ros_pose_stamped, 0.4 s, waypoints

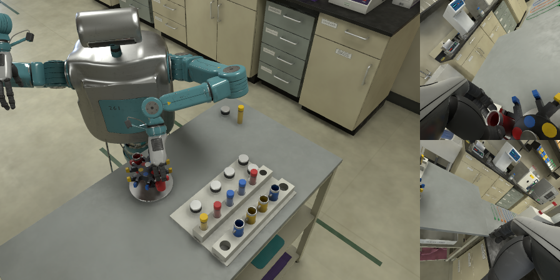R 299 -314 322, 0 0 -100, 100 -1 0, 96, tips 15 -12 123, 21 106 124, 4 106 125. L 518 127 122, 1 1 -100, -99 -13 -1, 24, tips 16 -26 124, 21 -66 125, 4 -66 125. Base. Camera 1280 200 1016, -71 9 -70, 12 99 1
right_pose: {position: {x: 0.2994, y: -0.3139, z: 0.3218}, orientation: {x: 0.711, y: 0.704, z: 0.000, w: 0.002}}
right_gripper: {position: 0.0960}
right_thumb: {thumb_x: 0.0150, thumb_y: -0.0121, thumb_z: 0.1231}
right_index: {index_x: 0.0212, index_y: 0.1057, index_z: 0.1242}
right_middle: {middle_x: 0.0040, middle_y: 0.1063, middle_z: 0.1253}
left_pose: {position: {x: 0.5181, y: 0.1273, z: 0.1218}, orientation: {x: -0.752, y: 0.659, z: -0.001, w: 0.007}}
left_gripper: {position: 0.0244}
left_thumb: {thumb_x: 0.0157, thumb_y: -0.0263, thumb_z: 0.1242}
left_index: {index_x: 0.0210, index_y: -0.0659, index_z: 0.1254}
left_middle: {middle_x: 0.0042, middle_y: -0.0656, middle_z: 0.1251}
base: {forward: 0.0000, left: 0.0000, turn_left: 0.000}

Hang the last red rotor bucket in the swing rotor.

right_pose: {position: {x: 0.2994, y: -0.3136, z: 0.3218}, orientation: {x: 0.711, y: 0.704, z: 0.000, w: 0.002}}
right_thumb: {thumb_x: 0.0150, thumb_y: -0.0120, thumb_z: 0.1231}
right_index: {index_x: 0.0212, index_y: 0.1056, index_z: 0.1243}
left_pose: {position: {x: 0.5183, y: 0.1273, z: 0.1139}, orientation: {x: -0.752, y: 0.659, z: -0.002, w: 0.007}}
left_gripper: {position: 0.0092}
left_thumb: {thumb_x: 0.0163, thumb_y: -0.0380, thumb_z: 0.1216}
left_index: {index_x: 0.0207, index_y: -0.0575, index_z: 0.1230}
left_middle: {middle_x: 0.0045, middle_y: -0.0618, middle_z: 0.1238}
base: {forward: 0.0000, left: -0.0001, turn_left: 0.000}
